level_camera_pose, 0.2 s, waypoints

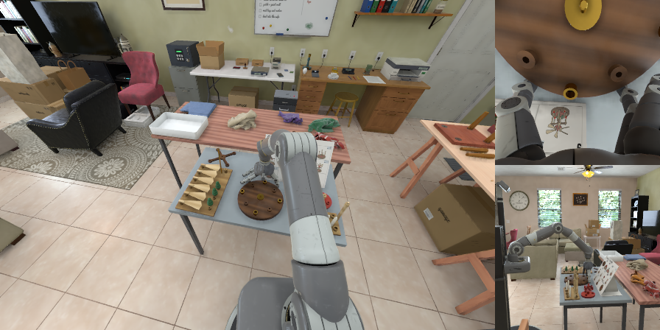R 95 837 699, 0 100 1, -98 0 19, 149, tips 0 -87 176, 30 125 157, 0 85 179, -30 125 157. Base. Head 1 44. Camera 863, 0 70 71, 100 0 0
R524709425500600501402500519149t500500500i500500500m500500500r500500500 B500500500 E500500

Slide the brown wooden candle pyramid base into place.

R522709419500600500402500519150t500499500m500500499
